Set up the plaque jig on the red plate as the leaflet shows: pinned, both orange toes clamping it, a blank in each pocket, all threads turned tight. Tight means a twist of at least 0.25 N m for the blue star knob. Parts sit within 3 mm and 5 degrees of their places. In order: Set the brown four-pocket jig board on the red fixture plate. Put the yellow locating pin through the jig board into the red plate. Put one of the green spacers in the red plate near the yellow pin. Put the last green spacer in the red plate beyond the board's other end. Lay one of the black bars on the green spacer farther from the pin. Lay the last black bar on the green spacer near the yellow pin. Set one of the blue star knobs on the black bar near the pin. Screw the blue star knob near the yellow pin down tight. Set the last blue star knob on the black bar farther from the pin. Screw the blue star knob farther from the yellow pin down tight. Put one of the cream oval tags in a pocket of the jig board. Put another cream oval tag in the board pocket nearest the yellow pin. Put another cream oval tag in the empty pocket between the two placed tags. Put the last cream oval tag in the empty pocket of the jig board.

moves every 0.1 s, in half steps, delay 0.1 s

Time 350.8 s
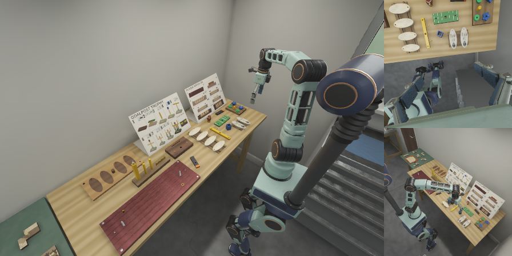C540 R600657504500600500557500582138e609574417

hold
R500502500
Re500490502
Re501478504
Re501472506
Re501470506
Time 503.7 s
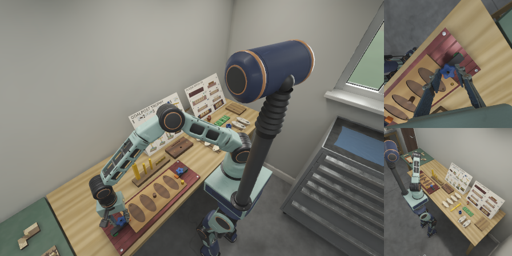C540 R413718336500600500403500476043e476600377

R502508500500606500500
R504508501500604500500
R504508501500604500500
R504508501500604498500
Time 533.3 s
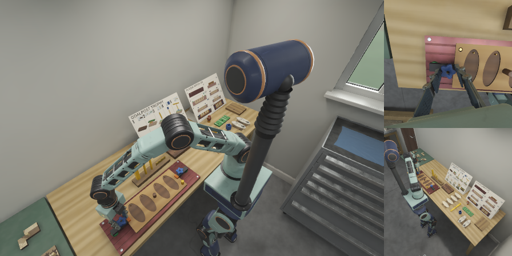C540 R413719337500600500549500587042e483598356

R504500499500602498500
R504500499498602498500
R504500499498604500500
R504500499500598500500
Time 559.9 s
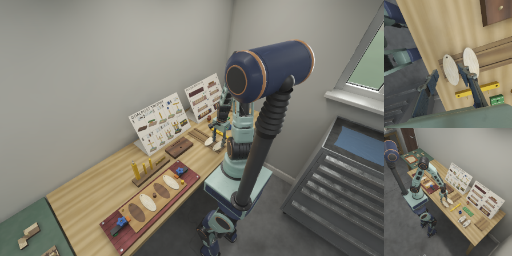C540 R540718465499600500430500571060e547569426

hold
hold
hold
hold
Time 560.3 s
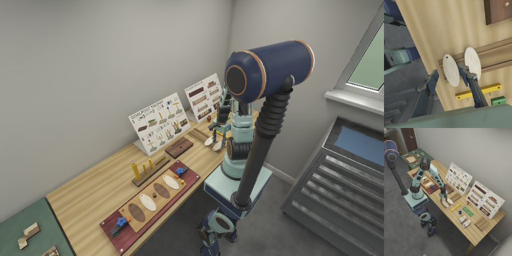C540 R541720465500600500429500571060e546570429

R496510501500498500500
R494522503500496500500
R492526503
R494526503500498498500
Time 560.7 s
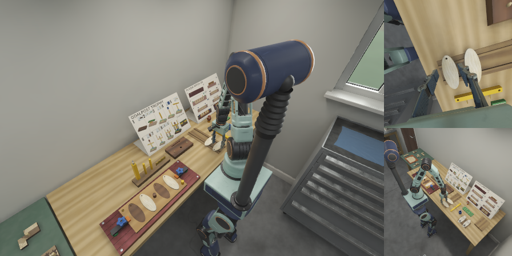C540 R540724466500600500428500569060e546571431

R496524501
R498520502
R500510502
hold
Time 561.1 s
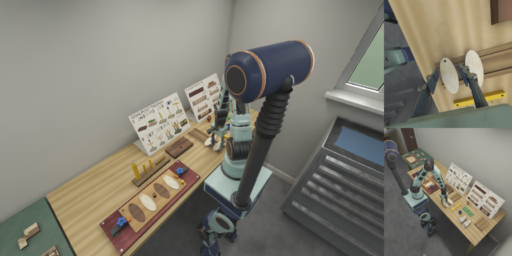C540 R539728466501600500427500569060e543575436

hold
R500500500500500502460
R500500500500500502460
R502500500500500500460
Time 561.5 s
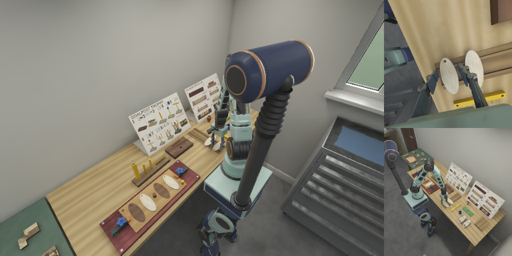C540 R539728466500600500427500569060e544575437

hold
hold
R500500500500500500460
R500500500500500500460
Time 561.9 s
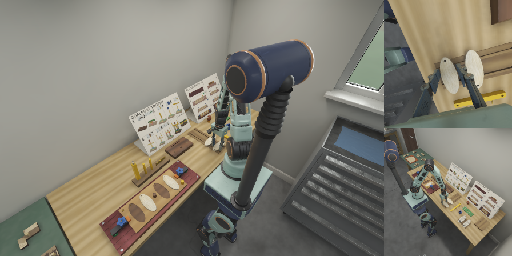C540 R539728466500600500427500569047e544575437

R500500500500500500490
R500492500500500500490
R500478500500500500490
R500468498
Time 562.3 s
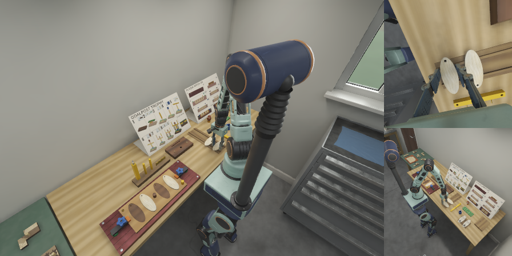C540 R539727466500600500427500569047e544574436

R500466500
R500474500
hold
hold
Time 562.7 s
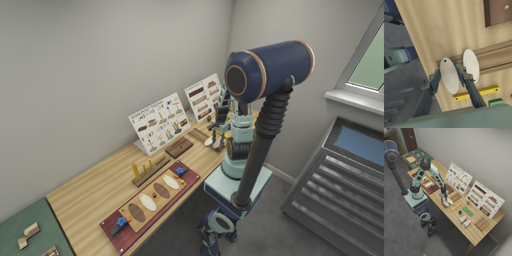C540 R539721466500600500427500569047e545570430

hold
R500500500
R500496500
R494480499500502500500e491490479
R484462496500506500500
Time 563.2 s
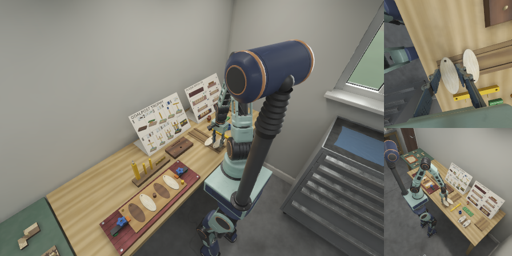C540 R539721466500600500427500569047e546570429

R455450492500516500500
R423452486500528500500
R397468482500536500500
R382486476498540500500
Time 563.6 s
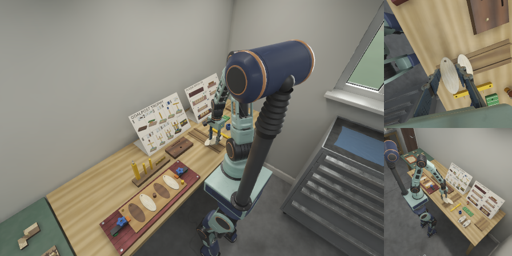C540 R529711464500600501436500577047e541566419

R382496464498542502500
R387500453500544502500
R398500436500544502500
R403500424500544502500
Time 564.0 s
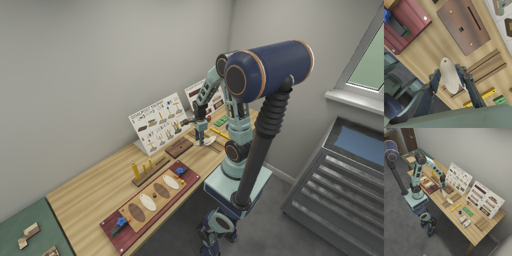C540 R504709457501600500463500593047e531566414

R410500415500544502500
R416500408498544502500
R422500403497544504500
R427500399500544502500
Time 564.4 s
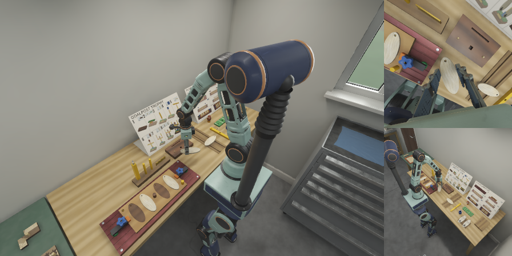C540 R484709438501600501495500600047e523566406

R429500398500544502500
R431500398498542502500
R431500398498544502500e466508455
R431502398498544502500e462512451
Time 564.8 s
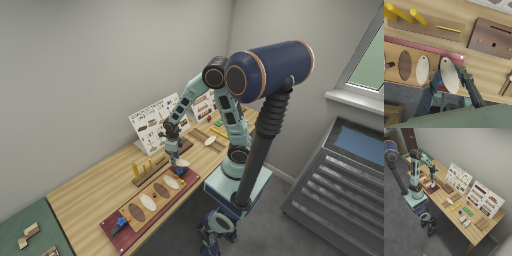C540 R469709416501600501528499596047e517567397

R431506398498542502500
R434514402498542502500
R446532418498536502500
R460546440498526502500
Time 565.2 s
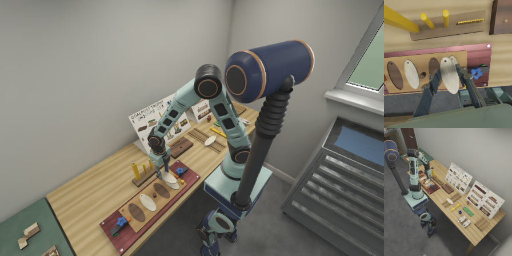C540 R454711393501600500557499582047e507571386

R478548469498514502500
R493540491
R500522500
R500508502500500500500
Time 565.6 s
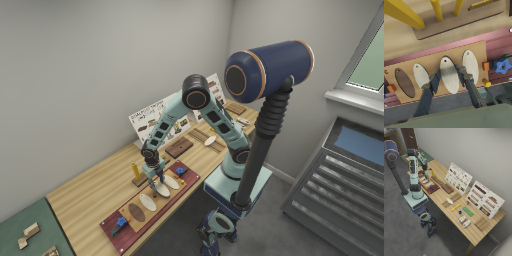C540 R448720385500600500567500574047e498577381

R500500502
hold
hold
hold
hold
